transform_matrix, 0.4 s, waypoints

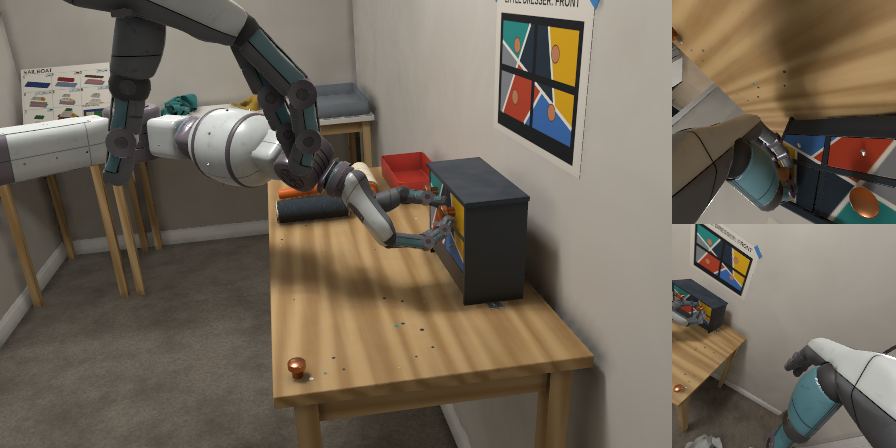R 687 -249 414, 0 0 -100, 100 0 0, 119, tips 21 -14 152, 30 130 154, 6 130 155. L 999 216 153, 100 1 0, -1 67 75, 19, tips 25 -37 153, 34 -75 153, 8 -78 154. Base. Camera 749 -716 536, 7 92 -38, 99 -10 -7
right matrix: 0.001 1.000 -0.001 0.687 1.000 -0.001 0.000 -0.249 0.000 -0.001 -1.000 0.414; gripper: 0.119; thumb: 0.021 -0.014 0.152; index: 0.030 0.130 0.154; middle: 0.006 0.130 0.155
left matrix: -0.006 -0.008 1.000 0.999 0.747 0.665 0.010 0.216 -0.665 0.747 0.002 0.153; gripper: 0.019; thumb: 0.025 -0.037 0.153; index: 0.034 -0.075 0.153; middle: 0.008 -0.078 0.154
base: 0.000 0.000 0.000

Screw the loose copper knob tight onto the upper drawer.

right matrix: 0.000 1.000 -0.001 0.687 1.000 0.000 0.001 -0.249 0.001 -0.001 -1.000 0.414
left matrix: 0.002 -0.009 1.000 0.998 0.273 0.962 0.008 0.214 -0.962 0.273 0.005 0.152; gripper: 0.024; thumb: 0.024 -0.036 0.152; index: 0.034 -0.080 0.153; middle: 0.008 -0.082 0.154
